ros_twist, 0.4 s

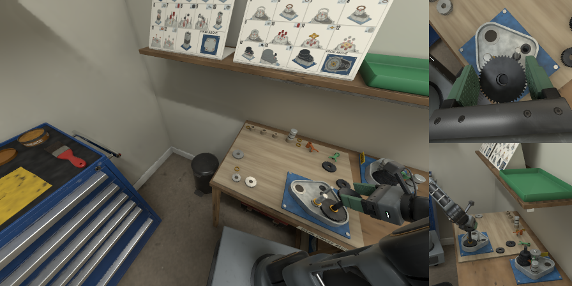R 326 -179 970, 49 51 -71, 73 -69 0, 67. Base. Camera 17 189 1408, 67 19 -72, 28 -96 0

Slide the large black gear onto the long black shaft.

twist: {linear: {x: 0.001, y: -0.001, z: -0.059}, angular: {x: 0.00, y: 0.00, z: 0.00}}
gripper: {position: 0.057}
cmd_vel: {linear: {x: 0.000, y: 0.000}, angular: {z: 0.000}}
